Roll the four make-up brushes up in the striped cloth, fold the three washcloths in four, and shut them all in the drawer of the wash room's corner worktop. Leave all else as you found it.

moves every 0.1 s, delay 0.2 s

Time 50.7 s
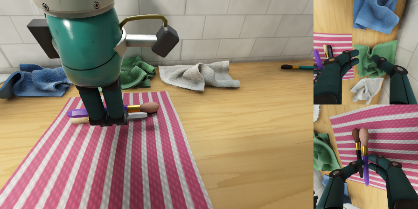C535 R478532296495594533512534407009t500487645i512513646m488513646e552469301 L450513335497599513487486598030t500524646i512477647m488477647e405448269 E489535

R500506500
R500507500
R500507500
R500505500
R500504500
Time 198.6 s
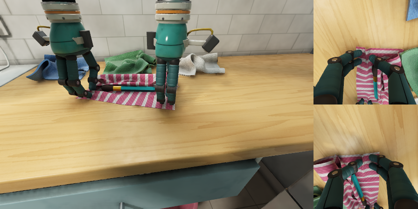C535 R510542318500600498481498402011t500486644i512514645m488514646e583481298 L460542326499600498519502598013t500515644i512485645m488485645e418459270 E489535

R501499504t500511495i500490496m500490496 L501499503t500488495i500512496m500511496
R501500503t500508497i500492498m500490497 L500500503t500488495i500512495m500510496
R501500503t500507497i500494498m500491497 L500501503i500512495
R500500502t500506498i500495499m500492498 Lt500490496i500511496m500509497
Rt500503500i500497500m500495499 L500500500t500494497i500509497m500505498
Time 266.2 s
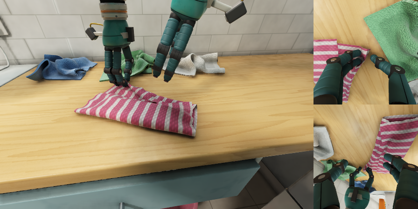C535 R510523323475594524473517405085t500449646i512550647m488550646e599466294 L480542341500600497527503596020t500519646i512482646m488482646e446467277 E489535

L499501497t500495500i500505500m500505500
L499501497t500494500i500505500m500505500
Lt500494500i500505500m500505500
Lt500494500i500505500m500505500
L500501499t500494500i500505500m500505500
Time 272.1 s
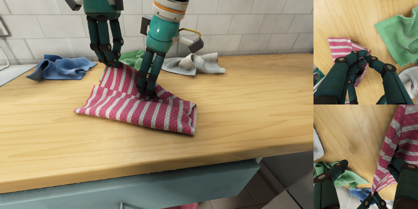C535 R501537332478594525473519406085t500449646i512550647m488550646e586475298 L476527334500600497527503596000t500505646i512494647m488494647e435455275 E489535

R509501503
R510500503
R509500504
R509501504
R509501503
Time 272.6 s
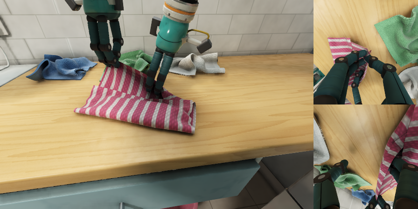C535 R506538334478594525473519406085t500449646i512551647m488550646e590475297 L476527334500600497527503596000t500505646i512494647m488494647e435455275 E489535

R508500503
R505500502
R503500501
R502500500
hold
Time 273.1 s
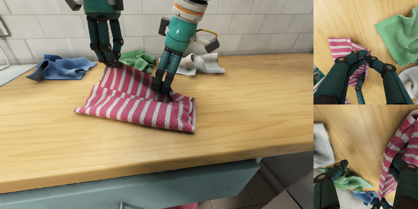C535 R510538336477594525473519406085t500449646i512551647m488550646e593475296 L476526334500600497527503596000t500505646i512494647m488494647e435455275 E489535

hold
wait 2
R500500499499500499500t500505500i500495500m500495500
R501501497
R503501496499500498500i500495500m500495500
R505501496498500497500i500495500m500495500
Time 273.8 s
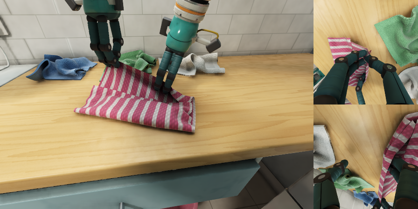C535 R510538336478594524473518405083t500449646i512550647m488549646e593474296 L476527334500600497527503596000t500505646i512494647m488494647e435455275 E489535

R507500496498500496500t500501500i500495500m500495500
R508500496498500495500t500502500i500495500m500495500
R508500495498499495500t500503500i500495500m500495500
R508501495498499495500t500503500i500495500m500495500e499493501
R509501495498500495500t500504500i500495500m500495500
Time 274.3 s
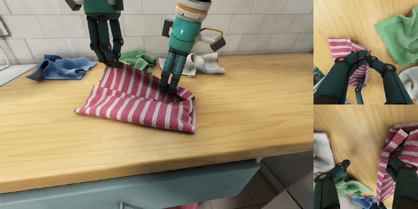C535 R514538334484596522474517405071t500454646i512542647m488542646e593473296 L476527334500600497527503596000t500505646i512494647m488494647e435455275 E489535

R508501496498500496500t500505500i500495500m500495500
R507501496498500496500i500495500m500495500
R506501496498500496500t500505500i500495500m500495500
R503501496t500505500i500495500m500495500
R502501496499500499500t500505500i500495500m500495500
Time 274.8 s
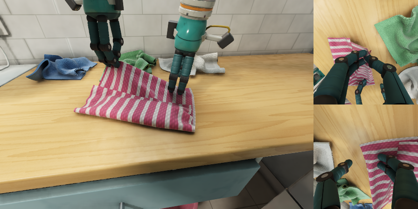C535 R518539331492598518476516404058t500460646i512535647m488535646e593471296 L476526334500600497527503596000t500505646i512494647m488494647e435454275 E489535

R501501497498500499500t500505500i500495500m500495500
R500500497t500505500i500495500m500495500
R499500497t500505500i500495500m500495500
R499500498t500506500i500495500m500495500
R499501498499500500500t500506500i500495500m500495500
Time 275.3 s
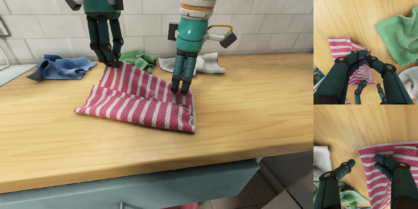C535 R519539329495599515477514404044t500467646i512528647m488528647e593471296 L476526334500600497527503596000t500505646i512494647m488494647e435454275 E489535

R499501497t500506500i500495500m500495500
R499500497499500501500t500506500i500495500m500495500
R499500497t500506500i500495500m500495500
R500500497499500500500t500506500i500495500m500495500
R499500497t500506500i500495500m500495500
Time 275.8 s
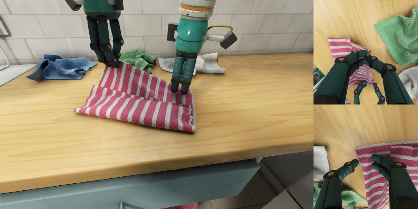C535 R519539327494599514476513404028t500476646i512521647m488520647e593471296 L476526334500600497527503596000t500505646i512494647m488494647e435454275 E489535

R499500497499500500500t500506500i500495500m500495500
R499501497t500506500i500495500m500495500
R499501497499500501500t500506500i500494500m500495500
R499501497t500506500i500494500m500495500
R500500497499500500500t500506500i500494500m500495500
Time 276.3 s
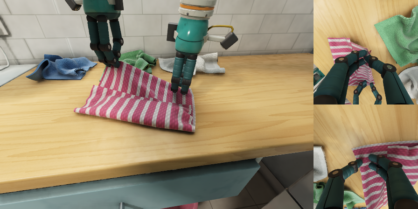C535 R519540326494599513476511403012t500485646i512514647m488513647e593471296 L476526334500600497527503596000t500505646i512494647m488494647e435454275 E489535

R500500498t500506500i500494500m500495500
R499500499499500500500t500506500i500494500m500495500
R499500499t500506500i500494500m500495500
Rt500505500i500495500m500494500
Rt500506497i500495498m500495498
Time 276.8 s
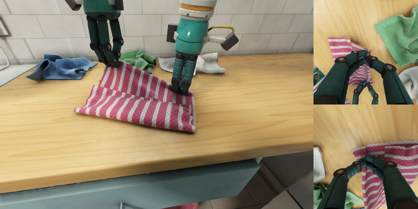C535 R518540324494599511476509403000t500494646i512505647m488506647e593471296 L476526334500600497527503596000t500505646i512494647m488494647e435454275 E489535

Rt500517491i500487493m500486493
Rt500526484i500480489m500479488
Rt500528482i500479488m500476487
Rt500525484
Rm500478488
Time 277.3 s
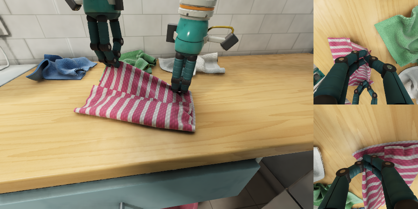C535 R518540324494599511476509403000t500498645i512501646m488505647e593471296 L476526334500600497527503596000t500505646i512494647m488494647e435454275 E489535

Rt500518487m500488493
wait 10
R500499500
R500497500
R500496500
R500494500
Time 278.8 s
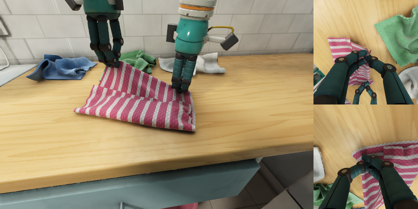C535 R518540324494599511476509403000t500504642i512499645m488495643e593471296 L476526334500600497527503596000t500505646i512494647m488494647e435455275 E489535

R500493499499499500500
R500492499498499499500
R500491499497500498500
R499490498497500498500
R499490498497500498500t500491503i500505501m500509504
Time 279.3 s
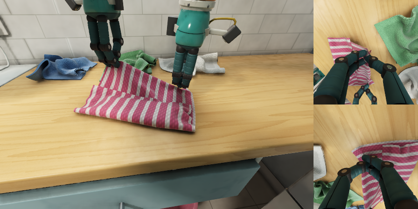C535 R518536324494599509477508403000t500504642i512499645m488495643e593470296 L476526334500600497527503596000t500505646i512494647m488494647e435454275 E489535

R500491498496500498500t500490503i500506501m500510504
R500491498496500498500
R499492499497500498500t500492502i500504501
R500493499497500498500i500504502
R500496499t500493502
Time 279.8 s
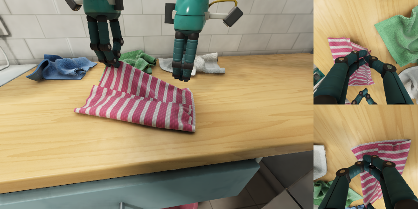C535 R518531323498600503477502403000t500501642i512502645m488497644e590467297 L476526334500600497527503596000t500505646i512494647m488494647e435455275 E489535

Rt500494502i500503501
hold
R500499500t500494502
Ri500504502
R500500500t500494502
Rt500493502i500505502m500510504
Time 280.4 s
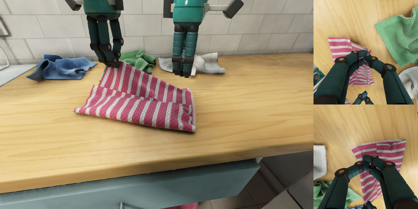C535 R518529322500600500477500403000t500501641i512501645m488496643e589466298 L476526334500600497527503596000t500505646i512494647m488494647e435455275 E489535

Rt500489502i500509502m500514504
R501501501499499500500t500481503i500516503m500522505
R502503502499498500500t500477503i500521503m500527506
R503505503500497500500t500477504i500517502m500525507
R504506504499496500500t500488502i500508500m500515503
R505507505499496500500t500497501i500502500m500505500
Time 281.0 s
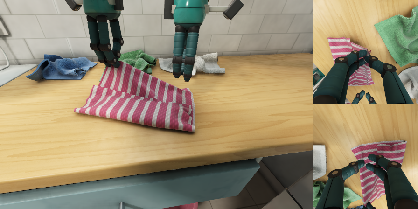C535 R519530323500600500479500402014t500484643i512517648m488513647e589466298 L476526334500600497527503596000t500505646i512494647m488494647e435454275 E489535

R505507505499496500500t500501501m500501500
R505507505499495500500i500499500
R505508505499496500500i500498499m500499499
R504509504499497500500t500502500
R503509502500498500500m500499499
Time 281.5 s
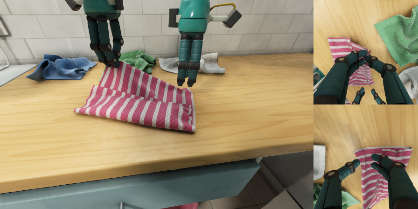C535 R521534326500600498488498401026t500478645i512521648m488521648e590468297 L476526334500600497527503596000t500505646i512494647m488494647e435454275 E489535

R502510501500498500500t500501501i500499500
R501510501t500501501i500499500m500499500
R500510500
R500508500
R500507500t500501500m500499500
